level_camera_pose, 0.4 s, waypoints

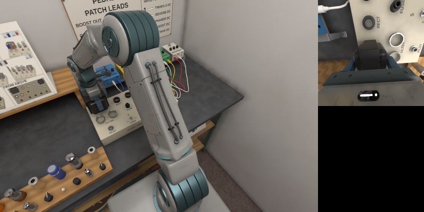R -296 559 503, 0 100 0, 55 0 -84, 76. Base. Head -30 50. Camera 665, 0 76 65, 100 0 0
R426640376500600500555500416076 B500500500 E500500

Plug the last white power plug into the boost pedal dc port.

R427639383500600500553500415066 B500500501
